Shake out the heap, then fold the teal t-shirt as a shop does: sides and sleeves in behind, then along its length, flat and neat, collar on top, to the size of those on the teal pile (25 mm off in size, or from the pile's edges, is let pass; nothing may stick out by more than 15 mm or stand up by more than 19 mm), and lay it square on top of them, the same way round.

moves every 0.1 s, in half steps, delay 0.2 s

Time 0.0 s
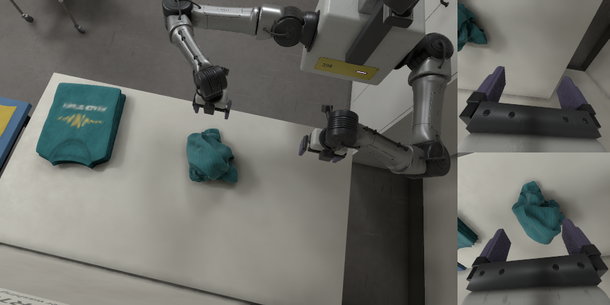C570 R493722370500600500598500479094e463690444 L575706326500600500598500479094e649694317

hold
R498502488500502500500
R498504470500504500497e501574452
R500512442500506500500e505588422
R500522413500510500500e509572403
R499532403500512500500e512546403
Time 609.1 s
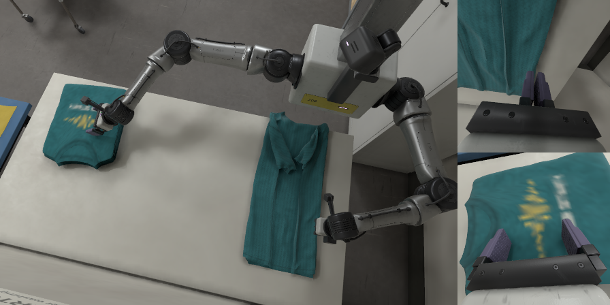C570 R371768380421561509511500599092e461723436 L592762273500600500598500483005e671716295

R503474500
R498466501
R497476500
hold
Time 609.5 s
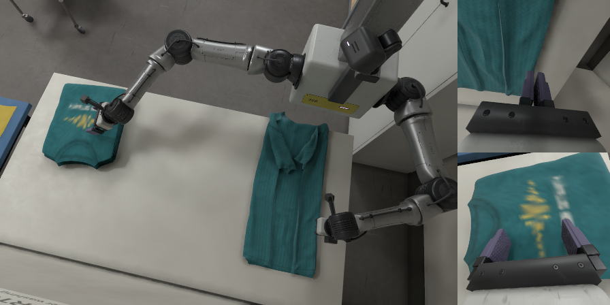C570 R372764380421561509511500599092e461722437 L593762273500600500598500483005e671716295

hold
hold
R483500504
R461500507
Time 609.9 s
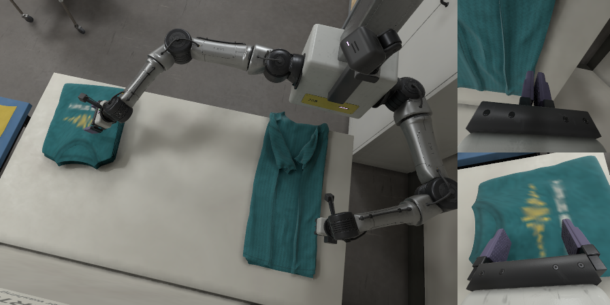C570 R372762380421561509511500599092e461722437 L592762273500600500598500483005e671716295

R438502511501500502500
R423504511
R423506511
R434510509500500503500e496514424
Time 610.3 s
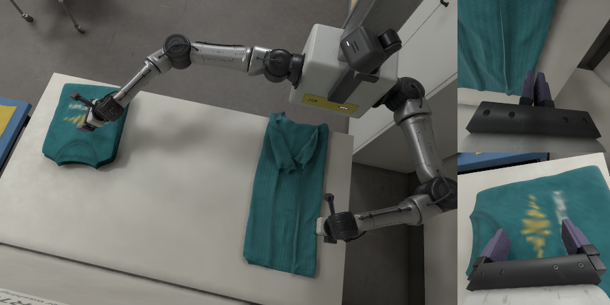C570 R362763382421561509511499599092e460724432 L592762273500600500598500483005e671716295

R454514505
R474514501
R488520502
R494520502
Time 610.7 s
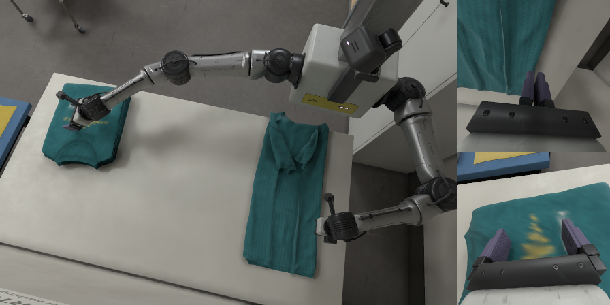C570 R350765383421560509511500599092e459727417 L592762273500600500598500483005e671716295

R496520501
R500520500
R503518500
R507514499
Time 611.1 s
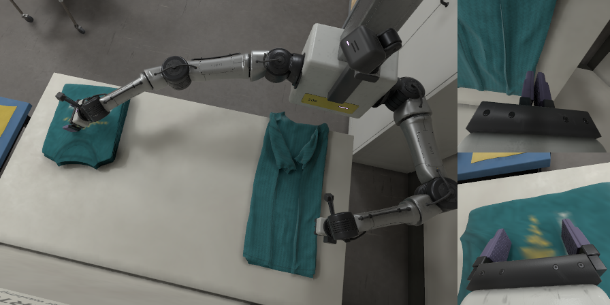C570 R348768384420560509511500599092e459729413 L592762273500600500598500483005e671716295

R526512496
R550512494
R570516496
R591516493500500494500
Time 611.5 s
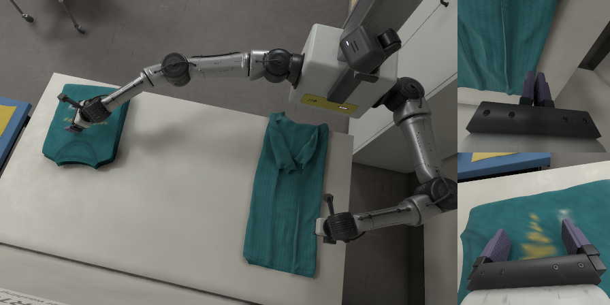C570 R350768383420559509511500599092e459729416 L592762273500600500598501483005e671716295

R610518487
R619518485499500493500
R617512487501500492500
R613514488501500492500e510488549
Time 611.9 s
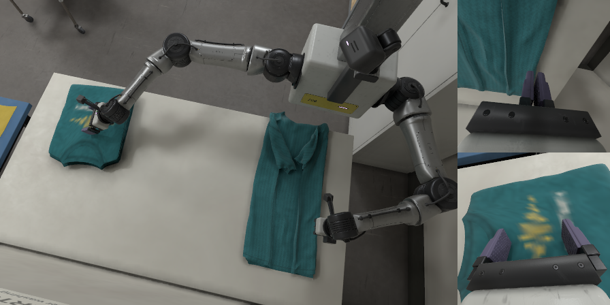C570 R370768381420560509511500599092e460724434 L592762273500600500598501483005e671716295

R604516490501498492500e510494539
R567514493
R527512498500500494500
hold
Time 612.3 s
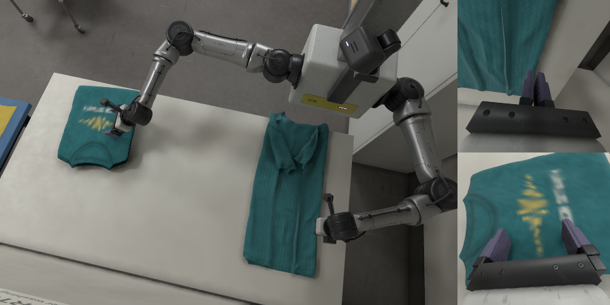C570 R391768379423563508511500599092e463720445 L592762273500600500598500483005e671716295

hold
R501496502
R494482502
R474474504500500500500
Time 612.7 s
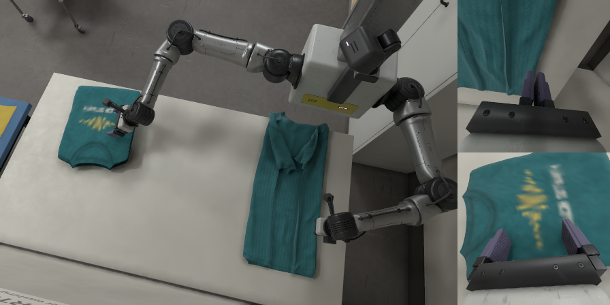C570 R392768379423564508511500599092e463720446 L592762273500600500598500483005e671716295

R451472505500500503500
R430478507501500504500
R418486509501500504500
R416494509
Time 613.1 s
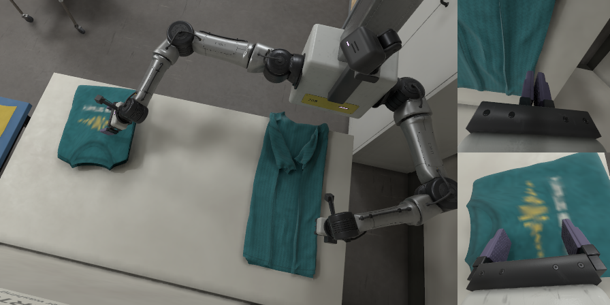C570 R385764380423564509511500599092e463720445 L592762273500600500598500483005e671716295

R416498509500500503500
R416500509500500506500
R418504509
R427506507
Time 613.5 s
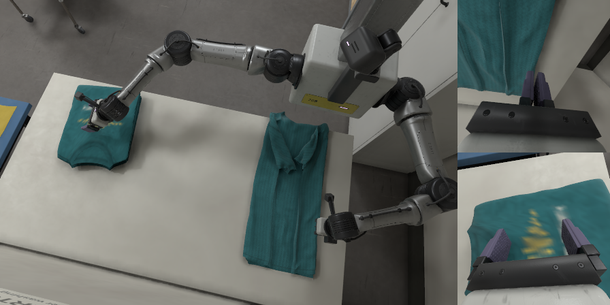C570 R369762381422562509511500599092e461723436 L592762273500600500598500483005e671716295

R439508505500500503500
R457506502
R474504501
R488502502
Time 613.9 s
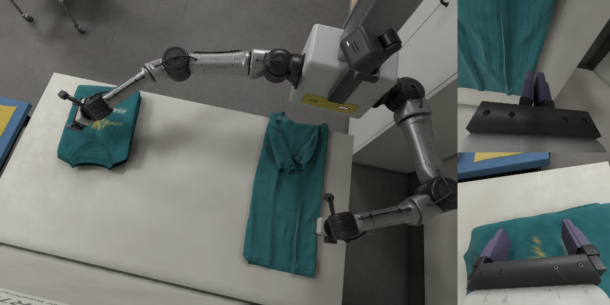C570 R352764383421561509511500599092e459727421 L592762273500600500598500483005e671716295

hold
hold
hold
R493510501
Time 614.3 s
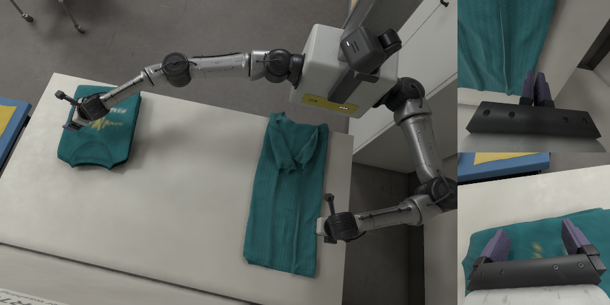C570 R350764383421560509511500599092e459728416 L592762273500600500598500483005e671716295

R490520503
R493526501
R497524500
R500526500
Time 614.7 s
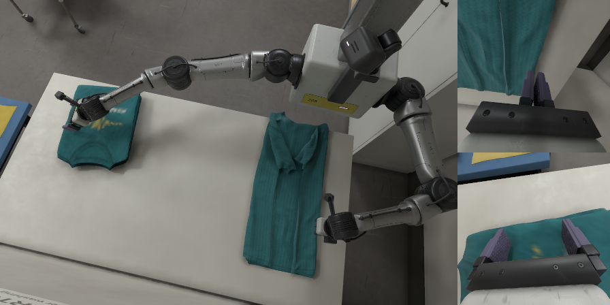C570 R348767384421560509511500599092e459730413 L592762273500600500598500483005e671716295

R503526500
hold
R510518499
R531518497
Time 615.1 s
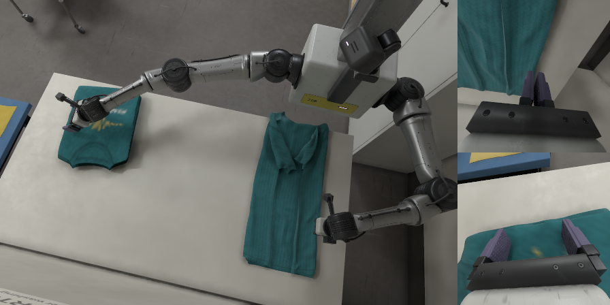C570 R347769384420560509511500599092e460731411 L592762273500600500598500483005e671716295

R556520494500500494500
R573520493499500493500
R594518490499500490500
R613520488498498488500
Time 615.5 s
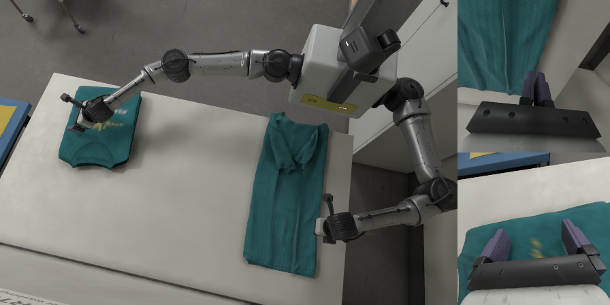C570 R353769383421560509511500599092e459729420 L591762273499600500598501483005e671716295

R622520486500498487500
R625520486500500487500
R622520486498500486500e513486549 Le502500499
R620520487498500486500
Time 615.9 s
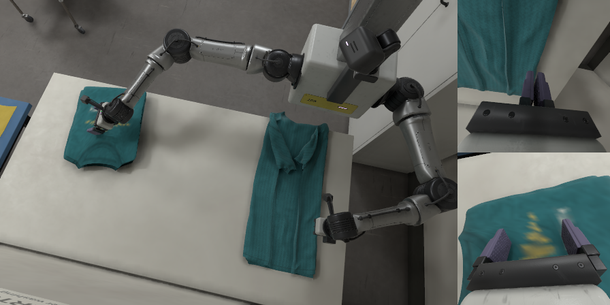C570 R375768381423564509511500599092e461722437 L591762273499600500598501483005e671716295

R620522487500500484500
R620522487498498486500
R613522491498498486500
R596522492498500486500
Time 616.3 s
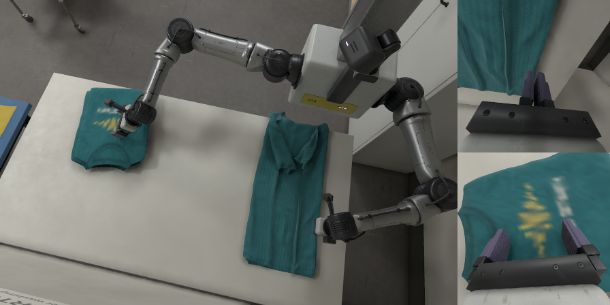C570 R399769378428569508511500599092e464719447 L591762273499600500598501483005e671716295

R561522495
hold
R514520498
hold
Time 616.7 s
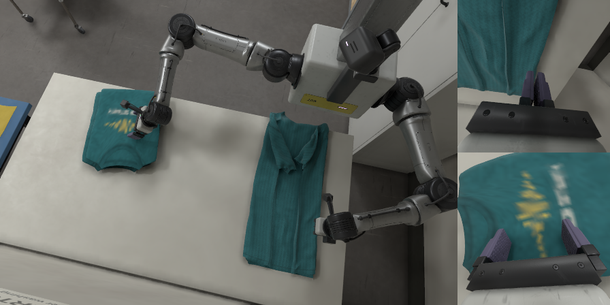C570 R412769377432573508511500599092e465717450 L591762273499600500598501483005e671716295

R513514500
R508498501
R497484500
R469472503e500506503
R436470505
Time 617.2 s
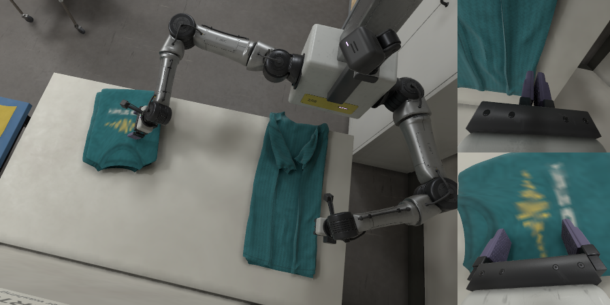C570 R413768377433574508511500599092e465717450 L592762273500600500598500483005e671716295

R409478507
R400488509
R400496509500500503500
R407504508501500504500
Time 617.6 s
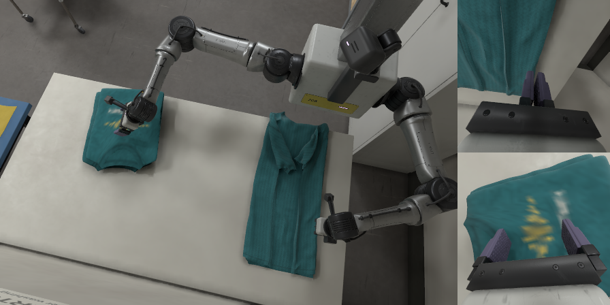C570 R401764378434574507511500599092e464718448 L592762273500600500598500483005e671716295

R416508509501500504500
R430510507501500504500
R451508505500498506500
R473510502
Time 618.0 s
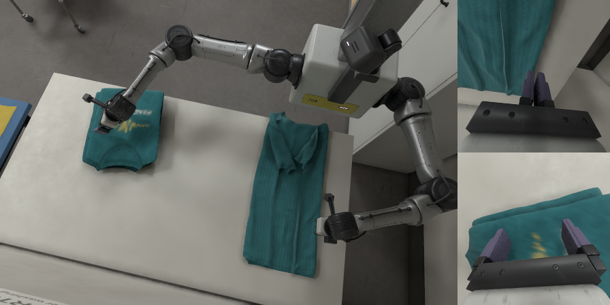C570 R379764380432573508511500599092e462721440 L592762273500600500598500483005e671716295

R484522503
R490530501
R496530498
R499528498500500500500
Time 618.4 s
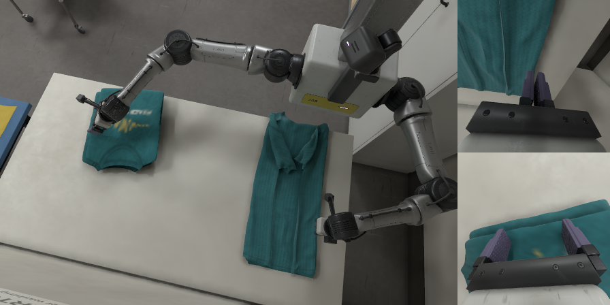C570 R373767381431572507511500599092e461722436 L592762273500600500598500483005e671716295

R500524500
R510518499
R542520493500500497500
R578520486500500494500
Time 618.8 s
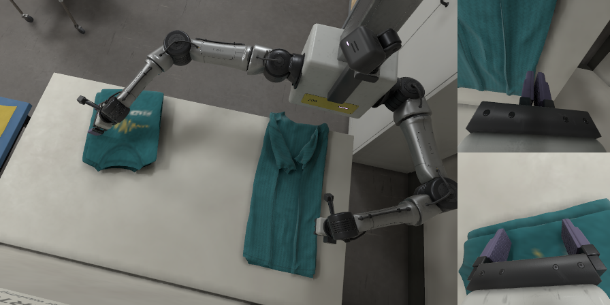C570 R373769380430571507511500599092e461723436 L592762273500600500598500483005e671716295

R609520480499500493500
R624520479501500492500
R624520479499500490500e507494533
R622520480
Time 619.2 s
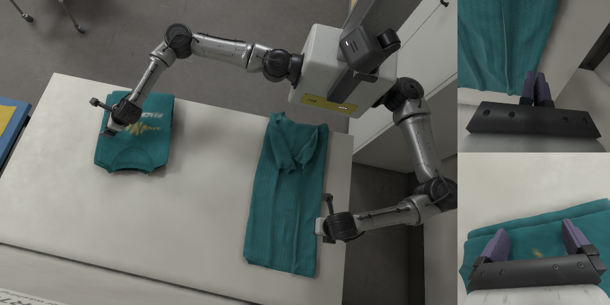C570 R388769378431572508511500599092e462720442 L591762273500600500598501483005e671716295

R624520479499498490500
R625522480
R624522479499500490500
R611520482
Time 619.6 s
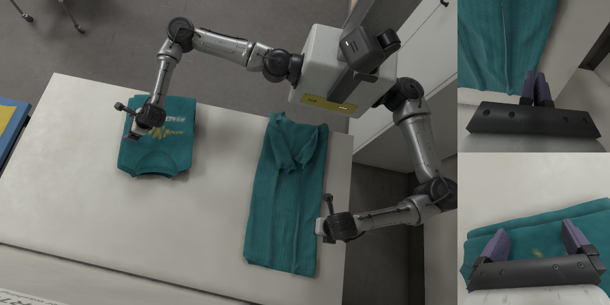C570 R408769374434574507511500599092e464719447 L591762273499600500598501483005e671716295

R570520490
R531520497500498494500
hold
hold
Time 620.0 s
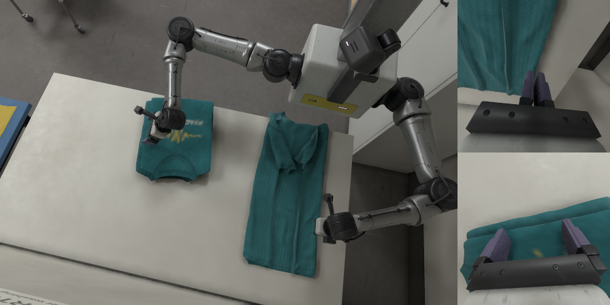C570 R427769371435576507512500599092e464718447 L591762273500600500598500483005e671716295

hold
R510504499500498494500
R506486500499498493500
R491468502499498490500
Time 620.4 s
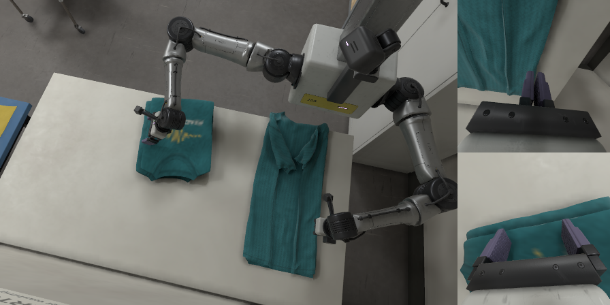C570 R427769371436576507512500599092e464718447 L591762273499600500598501483005e671716295

R468454506499500490500
R441456511500500487500e500506503
R424466515497500484500e499506496
R416478516497500481500
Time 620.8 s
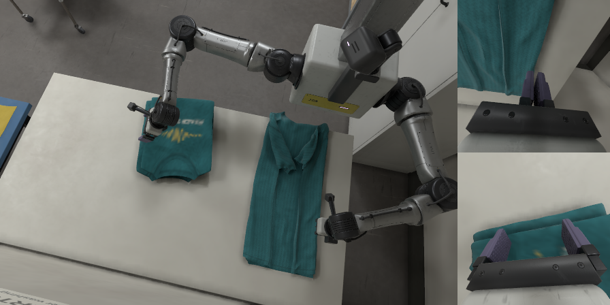C570 R424762372442581507511500599092e464718449 L592762273500600500599500483005e671716295

R414488516499500483500
R414494516497500484500
R417498513498500486500
R419502513498500486500
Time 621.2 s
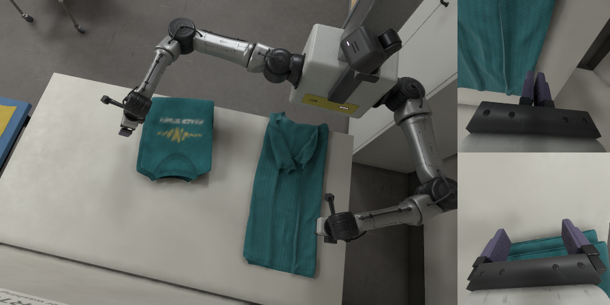C570 R406758375453588505511500599092e464719446 L592762273500600500598500483005e671716295

R423506511498500486500
R428508511498500486500
R437508509498500488500
R454506505499500493500
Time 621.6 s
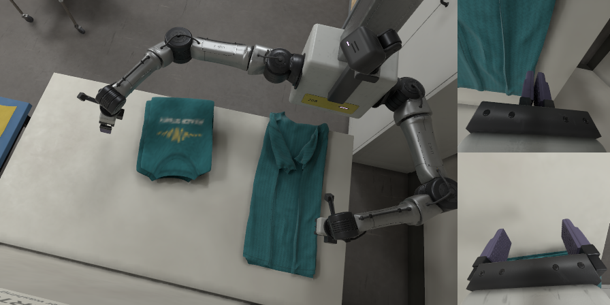C570 R388759378464593504511500599092e461721437 L592762273500600500598500483005e671716295

R473504502500500497500
R488504502
R496502501
hold
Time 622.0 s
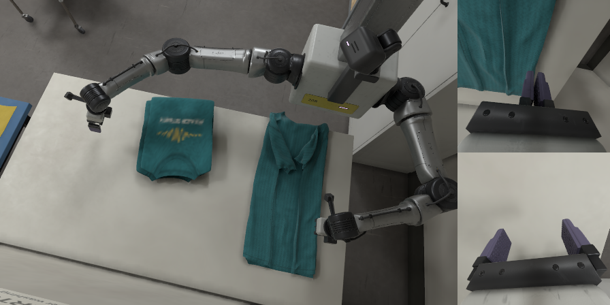C570 R380760379469595503511500599092e459723427 L592762273500600500598500483005e671716295

hold
R504500499502500499500 L494498505500506500504
R512502498500500497500 L485496513500512500510
R519504497499500496500 L474494525500520500500
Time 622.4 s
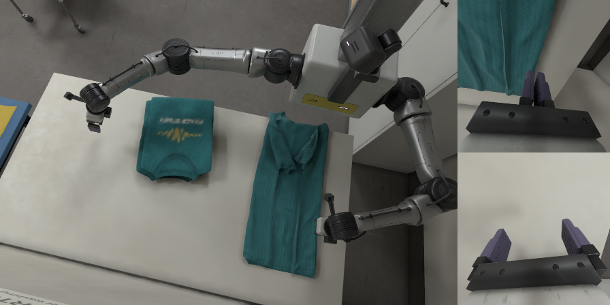C570 R380760379469595503511500599092e459723426 L592762273500600500598500482005e671716295

R523504496499500493500 L466494534500526500518
R526504494501498492500 L461494541500530500500e469490500
R526506494499498493500 L460492542500530500507
R526508494498498491500 L460494542500530500500
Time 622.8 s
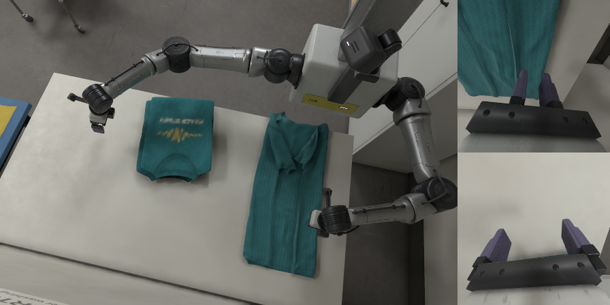C570 R384760378473596503511500599092e460722428 L586761279500600500594500467024e667716295

R526508496498500491500 L461496544500530500507
R526508496501500492500 L461496547500530500500
R523510496501498492500 L461496547500530500508
R522510495499498493500 L461498549500530500500
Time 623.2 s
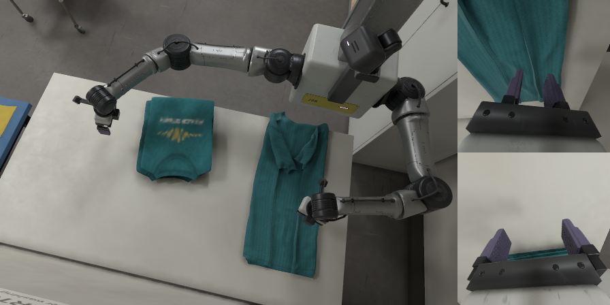C570 R389762377478597502510500600092e460722431 L579760287500600500586500449038e660715295

R522510495499500493500 L461500549500530500507
R523512496499500493500 L462500551500530500500
R521512497499498493500 L463500552500530500507e460492508
R520512496498498491500 L462500554500532500500
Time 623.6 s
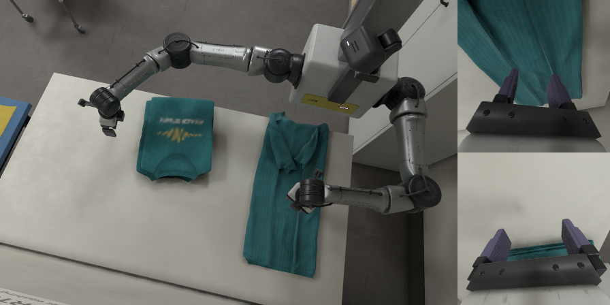C570 R394764376483598502509500600092e460722432 L570760297500600500572500431053e652715296

R520512496499498493500 L460500555500530500506
R520512496499500493500 L458500562500530500500
R519512497499500493500 L459502569500530500505
R520514496499500493500 L456504577501530502500
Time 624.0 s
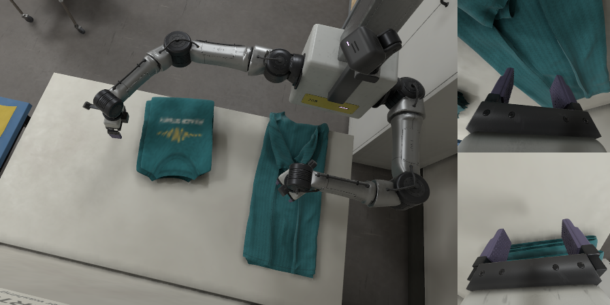C570 R399767375489599501508500600092e460722434 L561760310500600500553499415066e643714298

R521516497499500493500 L454506584501530502505
R520518496499500493500 L455508589500530500500
R519520497500500494500 L454508591500530500505
R516520497500500494500 L455510589500530500500e436498533
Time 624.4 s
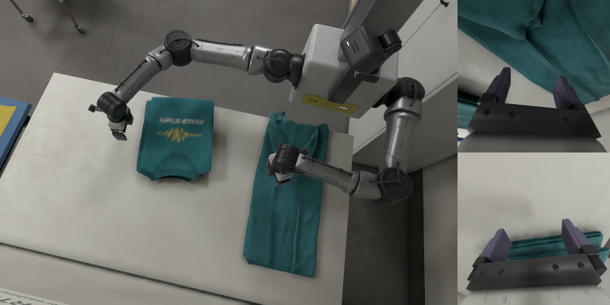C570 R403770375494600500508500600092e461722435 L552760327500600500532500405076e631715302

R514520498499500493500 L458512583500530500506
R510522497 L461516575500530500500
R506522498499500496500 L466518565500530500505
R503522500 L473518552500530500500
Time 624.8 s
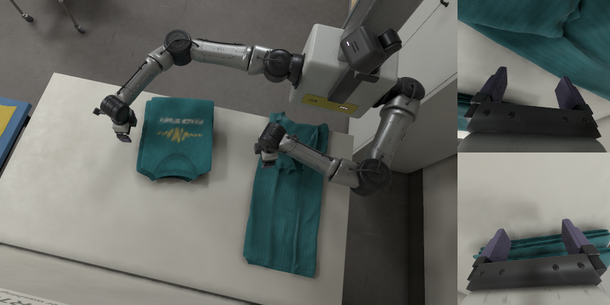C570 R406774374498600500508500600092e461722436 L542763346500600499510499400087e617715309

R501522502 L477522538501530502500
R500522500 L483532520501522502500
R500522500 L488540508500512500500
R500518500 L494548502
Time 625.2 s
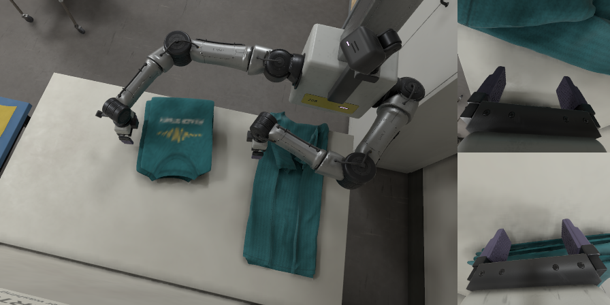C570 R407779374500600500508500600092e461722435 L537767355500600500490500400093e608718315

R500514500 L497550500
R500508500 L500538500
R500506500 L500522500
L500510500
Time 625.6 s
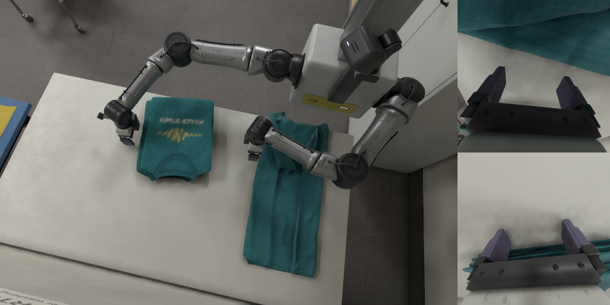C570 R407782374500600500508500600092e461723434 L535776356500600500485500401093e606724317

hold
hold
R507498499 L499500498
R517498499 L496498498501498502500
